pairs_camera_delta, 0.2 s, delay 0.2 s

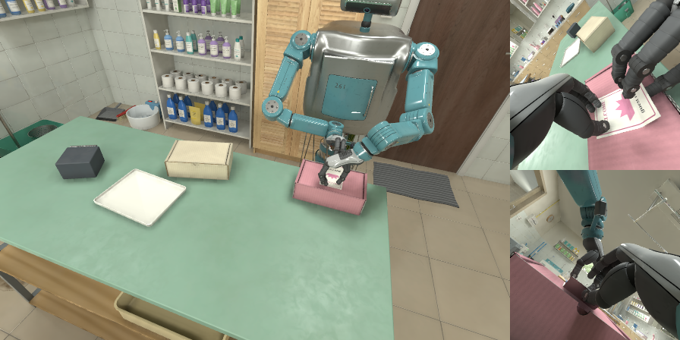R 296 -26 964, -23 91 -35, -10 -38 -92, 23, tips 15 26 124, 22 64 125, 4 64 125. L 267 37 914, -4 78 63, 100 6 -1, 29, tips 16 -25 124, 21 -68 125, 4 -68 125. Base. Camera 1465, 3 -78 -63

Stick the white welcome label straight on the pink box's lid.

R: position x=+7 y=-13 z=+13 rotation rx=+0.3 ry=+0.1 rz=+0.0 grip=-4 thumb thumb_x=+0 thumb_y=+4 thumb_z=+1 index index_x=+0 index_y=+0 index_z=+0 middle middle_x=+0 middle_y=-1 middle_z=+0 | L: position x=+1 y=+5 z=+2 rotation rx=+0.0 ry=+0.1 rz=-0.3 grip=+2 thumb thumb_x=-3 thumb_y=+0 thumb_z=+0 index index_x=+0 index_y=+0 index_z=+0 middle middle_x=+0 middle_y=-3 middle_z=+1 | base forward=+0 left=+0 turn_left=+0.0
